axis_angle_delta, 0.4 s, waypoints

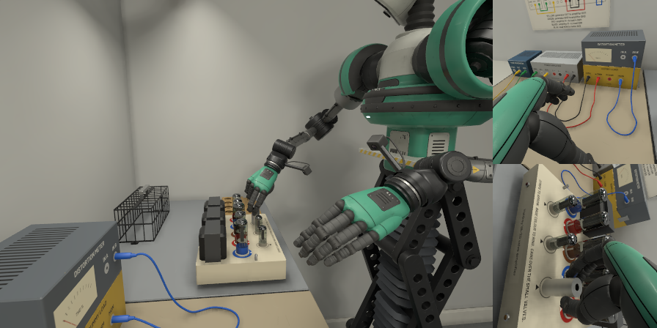R 401 -140 112, 34 -19 -92, 50 87 0, 24, tips 15 26 124, 24 66 126, 6 64 125, -10 43 56, -22 42 51. L 340 279 201, 50 -32 -81, -78 -57 -25, 96, tips 15 12 123, 21 -106 124, 4 -106 125, -13 -107 122, -28 -104 102. Base. Camera 507 685 411, -9 -98 -18, -100 10 -1

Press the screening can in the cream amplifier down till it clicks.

right position: 0.0 0.0 0.5; rotation: -0.87 -0.26 0.42 0.1; gripper: 3.6; thumb: 0.0 -0.4 0.0; index: 0.0 0.6 -0.1; middle: 0.0 0.8 0.0; ring: 0.0 -0.3 0.5; little: 0.1 -0.2 0.7
base: 0.0 0.0 0.0
